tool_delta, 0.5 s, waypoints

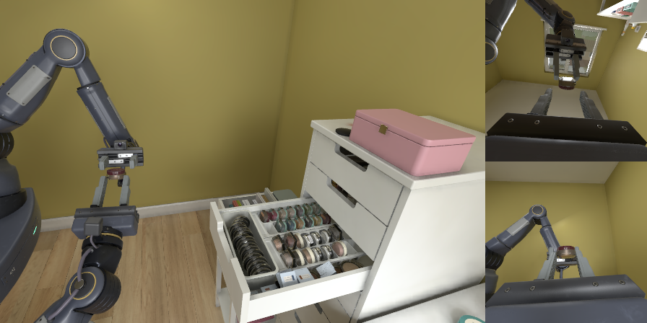R -265 325 510, -16 -44 89, 99 -1 17, 37. L -282 311 570, 30 -26 -92, 95 4 30, 54. Camera 1393, 3 45 89, 100 -7 0

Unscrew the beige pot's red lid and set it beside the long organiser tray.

R499499501500500500463 L500500498500500500500
